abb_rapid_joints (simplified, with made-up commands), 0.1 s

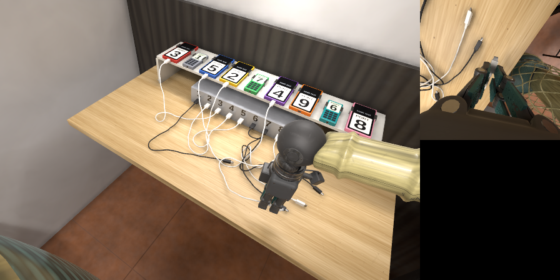R joints 121 73 48 140 86 75 -14, 468 -308 879, 0 0 -100, -98 20 0, 11. Torso joints 613. Camera 145 -172 1427, 68 7 -73, 16 -98 6
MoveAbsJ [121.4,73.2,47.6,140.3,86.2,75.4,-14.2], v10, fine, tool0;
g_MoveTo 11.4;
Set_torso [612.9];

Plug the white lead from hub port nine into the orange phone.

MoveAbsJ [125.4,72.8,52.1,137.6,93.8,80.4,-25.9], v400, fine, tool0;
g_MoveTo 0.1;
